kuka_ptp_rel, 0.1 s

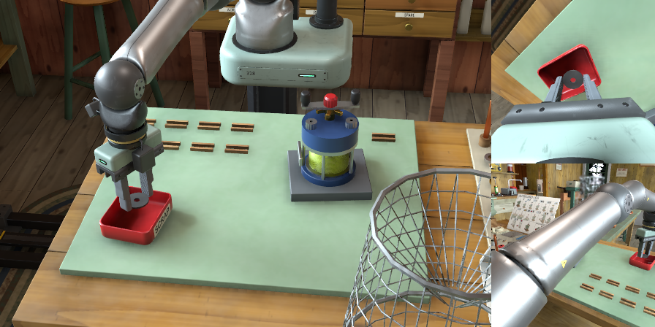R joints 8 65 -11 35 10 80 108, 747 -140 70, 0 0 -100, -85 53 0, 40. Torso joints 435. Base. Camera 1685 210 855, -79 -13 -59, -14 99 -3

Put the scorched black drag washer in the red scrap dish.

PTP_REL {A1 -0.04, A2 0.26, A3 0.02, A4 0.82, A5 0.04, A6 -1.06, A7 -0.10}
GRIP(30.0)
SET_base({forward 0.0, left -0.4, turn_left 0.00})
